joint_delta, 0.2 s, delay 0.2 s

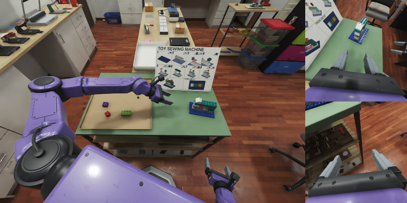R joints 130 135 -14 131 147 -44 -90, 336 -260 719, 82 0 -57, 0 -100 0, 94. L joints 82 62 82 115 84 30 -23, 524 97 915, 39 -70 -60, -87 -49 0, 50. Torso joints 725. Base. Head 23 54. Camera 118 29 1432, 54 23 -81, 39 -92 0

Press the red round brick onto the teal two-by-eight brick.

R500500500500500499500500 L487746451654364448633500 B500500500
